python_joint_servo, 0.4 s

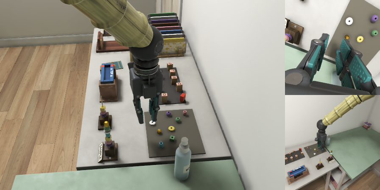R joints 137 21 1 95 -24 -43 -53, 776 -392 113, -1 1 -100, 84 -54 -1, 26. Torso joints 621. Base. Camera 331 -836 691, 54 56 -63, 70 -71 -2
arm.servo_j([2.387, 0.369, 0.024, 1.665, -0.412, -0.743, -0.923])
arm.gripper.move(0.026)
torso.move(0.621)
base.move(0.000, 0.000, 0.000)

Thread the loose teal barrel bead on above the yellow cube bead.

arm.servo_j([2.297, 0.437, 0.027, 1.600, -0.467, -0.717, -1.044])
